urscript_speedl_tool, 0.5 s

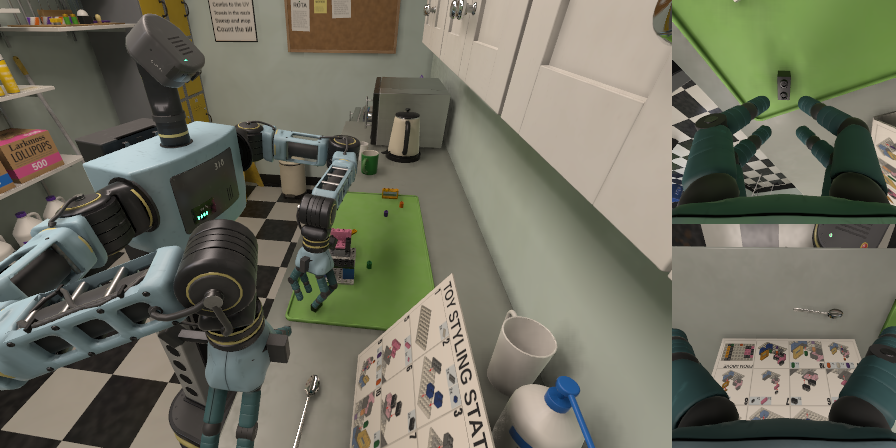R -105 414 223, 0 100 0, 12 0 99, 112, tips 19 -95 113, 19 94 113, -19 94 113, -19 -94 113. L -58 571 552, -9 99 -15, 86 0 -51, 27, tips 19 22 131, 19 -22 130, -19 -22 131, -19 22 131. Base. Camera 636, 0 55 83, 100 0 0

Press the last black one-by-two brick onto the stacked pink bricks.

speedl(in_tool([0.000, 0.000, 0.000, 0.00, 0.00, 0.00]), a=5) # right
rq_move(0) # right
set_thumb([0.000, 0.000, 0.000]) # right
set_index([0.000, 0.000, 0.000]) # right
set_middle([0.000, 0.000, 0.000]) # right
set_ring([0.000, 0.000, 0.000]) # right
speedl(in_tool([0.006, -0.001, 0.048, 0.01, 0.00, 0.02]), a=5) # left
rq_move(191) # left
set_thumb([0.000, 0.000, 0.000]) # left
set_index([0.000, 0.000, 0.000]) # left
set_middle([0.000, 0.000, 0.000]) # left
set_ring([0.000, 0.000, 0.000]) # left
set_base([0.000, 0.000, 0.000])
